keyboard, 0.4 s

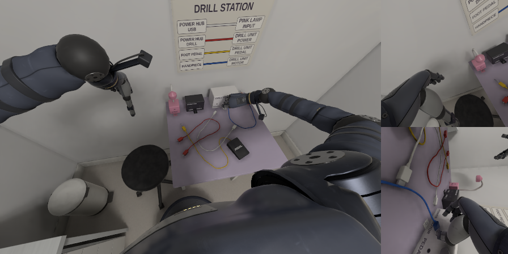R 226 551 561, -20 71 68, -96 -1 -28, 22, tips 15 21 124, 15 73 125, 7 44 69, -10 41 61, -22 40 55. L -210 310 331, 0 100 0, 36 0 -93, 96, tips 15 12 123, 21 -106 124, 4 -106 125, -13 -107 122, -28 -104 102. Camera 615, 0 82 58, 100 0 0

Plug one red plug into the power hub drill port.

R> a39 r10 s54 q24 middle -1 0 4 ring 0 1 4 little 0 -1 1
